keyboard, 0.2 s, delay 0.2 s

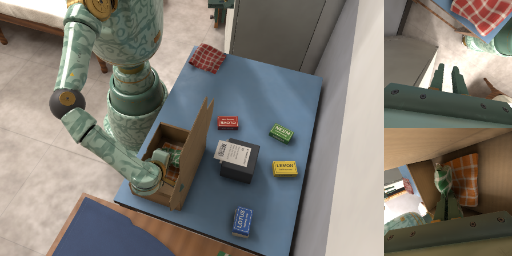R -77 982 537, 24 72 65, -25 69 -67, 4. L 125 966 1258, -1 100 0, -100 -1 1, 18. Base. Camera 1063, 0 83 56, 100 0 0

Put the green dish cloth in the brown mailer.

R> z20
